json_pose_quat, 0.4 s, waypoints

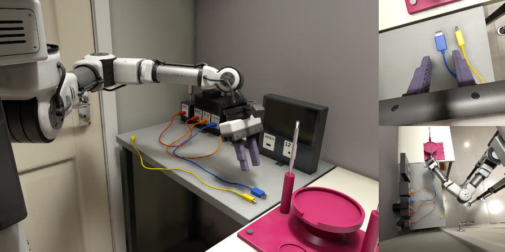R 667 -237 79, -10 -38 -92, -97 26 -1, 33. Base. Camera 1 -508 443, 77 54 -35, 58 -82 2
{"arm": {"position": [0.667, -0.237, 0.079], "rotation": [0.158, 0.595, -0.778, 0.125], "gripper": 0.033}, "base": [0.000, 0.000, 0.000]}

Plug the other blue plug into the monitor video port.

{"arm": {"position": [0.663, -0.261, 0.014], "rotation": [0.159, 0.593, -0.779, 0.126]}}
